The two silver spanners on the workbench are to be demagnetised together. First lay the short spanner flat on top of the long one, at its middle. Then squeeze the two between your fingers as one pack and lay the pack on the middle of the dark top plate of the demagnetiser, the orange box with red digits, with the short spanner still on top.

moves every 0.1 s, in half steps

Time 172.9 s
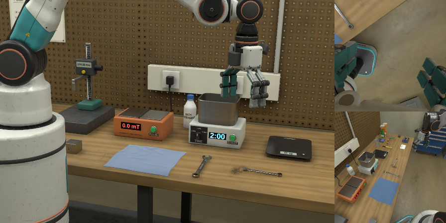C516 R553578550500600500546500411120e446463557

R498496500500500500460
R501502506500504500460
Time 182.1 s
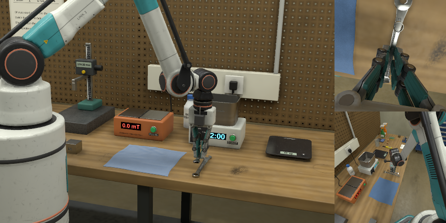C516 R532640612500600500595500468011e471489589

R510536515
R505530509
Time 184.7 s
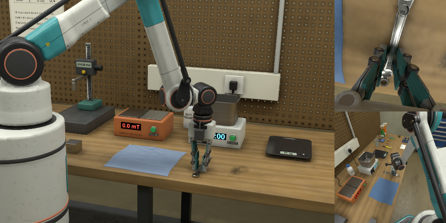C516 R531651608500600500595500469017e477496589

R500500500500500500490
R498500500500500500492
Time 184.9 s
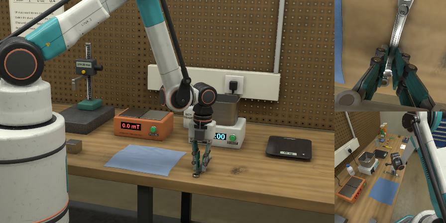C516 R532651608500600500595500469015e477496589

R498500500500500500492
R498498500500500500492
R498488500
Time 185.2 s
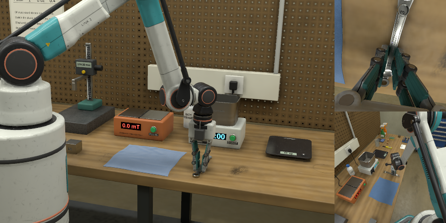C516 R532651608500600500595500469015e477496589

R498476500
R496456501500504500500
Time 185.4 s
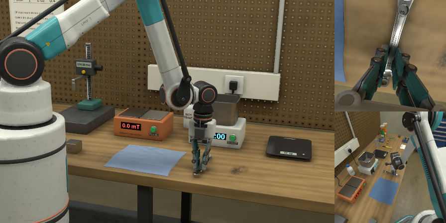C516 R531649609500600500595500469015e476495589

R491438507500510500500
R476428526500522500500
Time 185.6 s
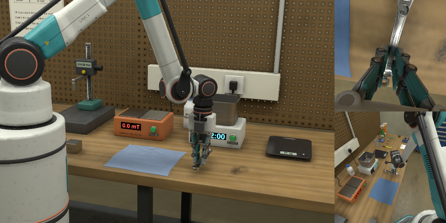C516 R531642609499600500594500465015e472489588

R458428547502532498500
R444438561502542498500
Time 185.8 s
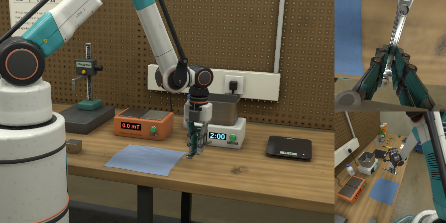C516 R526634615500600500589500454015e466483589

R436448572500548500500
R432458577500550502500
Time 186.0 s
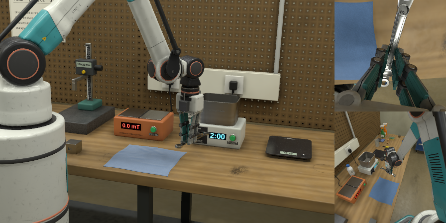C516 R519628623500600499578499438015e459478593

R431466579502550502500
R431470581502550500500
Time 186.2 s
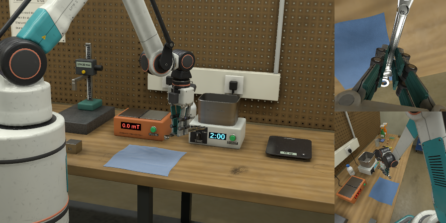C516 R512625632500600499565499424015e453475596

R433474583502550500500
R436478584502550500500
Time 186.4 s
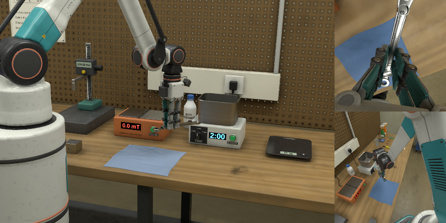C516 R504622641501600499549499413015e448473600

R438480588502552502500
R443482591502552502500
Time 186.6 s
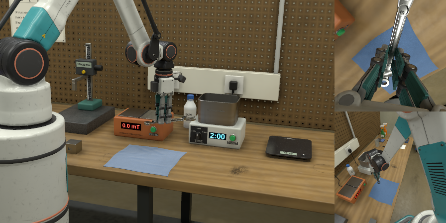C516 R497620651500600499530499405015e443472603

R447486593502550500500
R449488594502550500500
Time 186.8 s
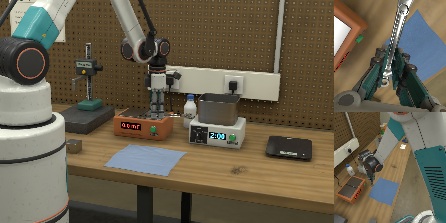C516 R491619662500600499511499401015e440472608

R452490596502550502500
R456494599502546502500
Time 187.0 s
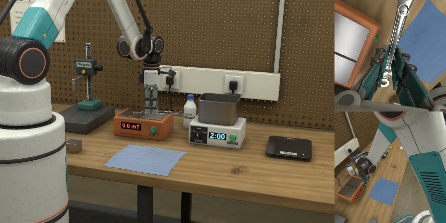C516 R485618673500600499491499400015e437474612

R458496601502538500500
R462498601502526500500
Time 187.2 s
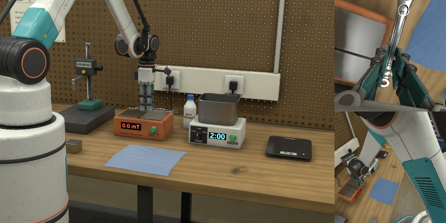C516 R481618685500600499476499403015e434476617

R464500598502516500500
R471500589
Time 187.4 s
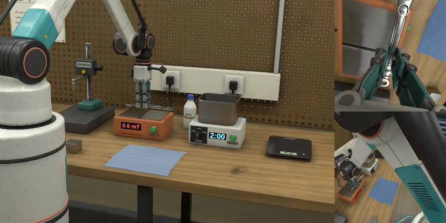C516 R476618696500600499469499405015e433479623

R477498574502502500500
R483498551
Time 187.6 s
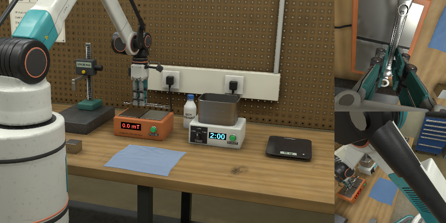C516 R474618705500600499468499405015e431482627

R490498530
R496498513
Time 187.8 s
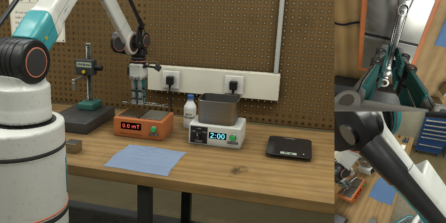C516 R472618709500600499468499405015e431483628

hold
R500496498
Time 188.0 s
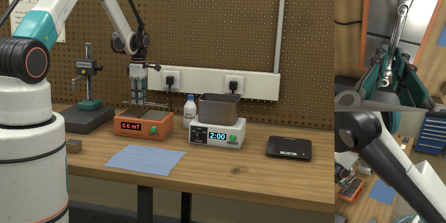C516 R472619709500600500469500405015e431484629

hold
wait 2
R501496496
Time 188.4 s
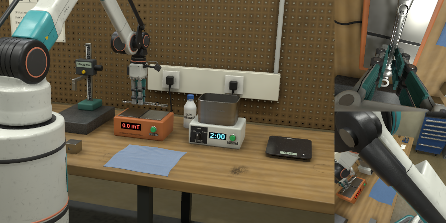C516 R472619709500600500469500405015e431484629

R501496494
hold
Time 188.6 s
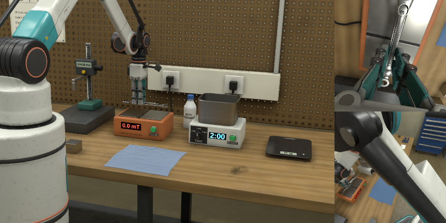C516 R472619709500600500469500405015e431484629

hold
hold
R497506496
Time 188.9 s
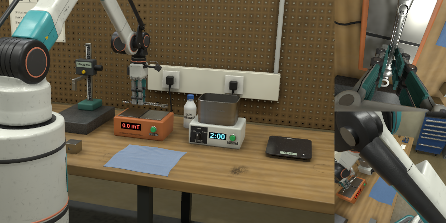C516 R472619709500600500469500405015e431484629

R497520494
R497528494500498500500
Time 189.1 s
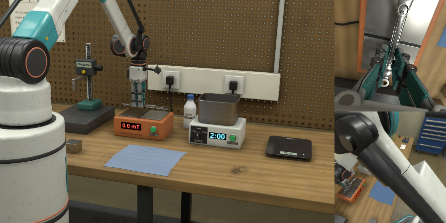C516 R472622708500600500469500405015e431485630

R497528494
R499522496
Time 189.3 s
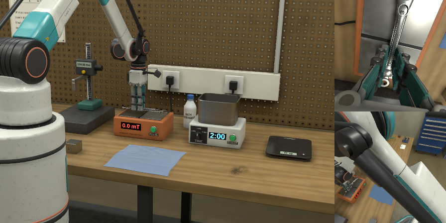C516 R472626708500600500470500405015e432487631

R499516496
R499508496
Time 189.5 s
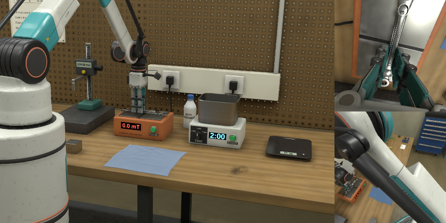C516 R472628708500600500470499405015e433488632

R500502498
hold
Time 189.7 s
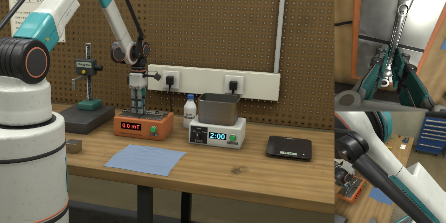C516 R472628708500600500469499405015e433489632

hold
hold
R498496498502500500521
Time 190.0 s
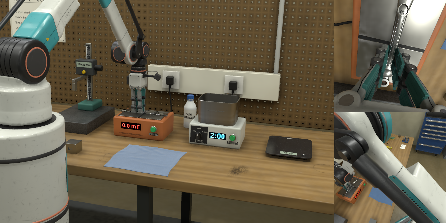C516 R472628708500600500469500405015e433489632

hold
hold
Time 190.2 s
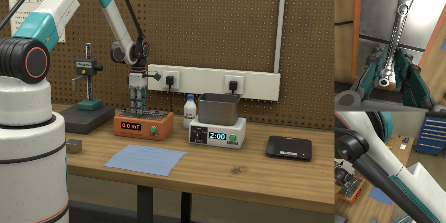C516 R472628708500600500470500405034e433489632

hold
hold
hold
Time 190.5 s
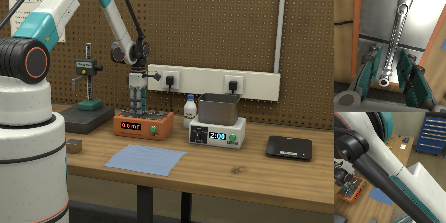C516 R472628708500600500469500405036e433489632

R500490498500500500524
R499476496
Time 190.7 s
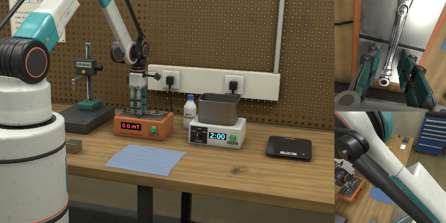C516 R472628708500600500469500405047e433488632

R499452496
R500426498
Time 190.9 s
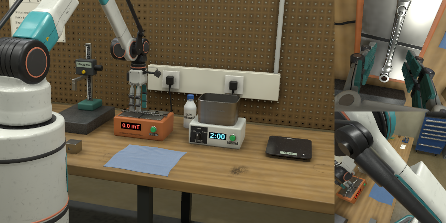C516 R472623708500600500470500405060e432485630

R500412498
R499408496
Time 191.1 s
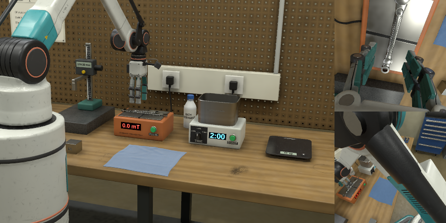C516 R472613708500600500470500405060e429480626

R499422496
R500446498
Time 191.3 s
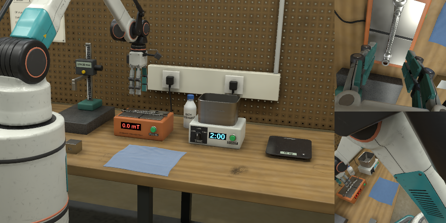C516 R472604708500600500470500405060e427476622

R500468500
hold
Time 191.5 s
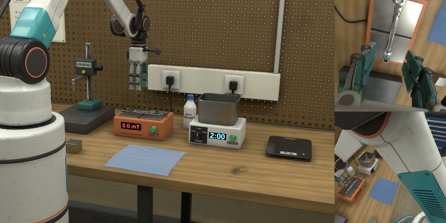C516 R472601708500600500469500405060e427475620

hold
hold
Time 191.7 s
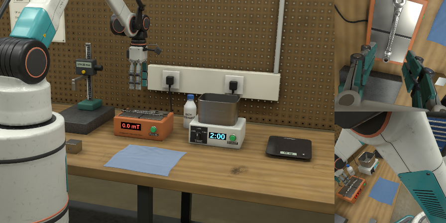C516 R472601708500600500469500405060e426474620

hold
hold
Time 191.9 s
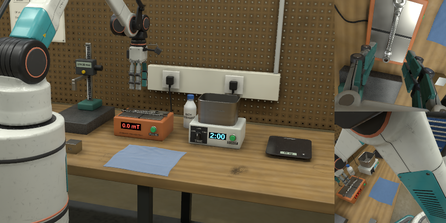C516 R472601708500600500469500405060e426474620

hold
hold
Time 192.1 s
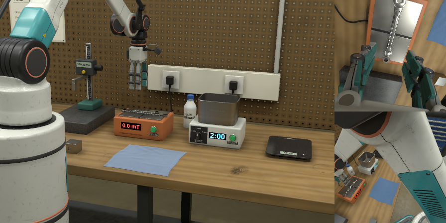C516 R472601708500600500470500405060e426474620

hold
hold
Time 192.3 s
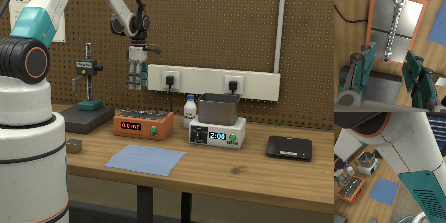C516 R472601708500600500469500405060e426474620

done
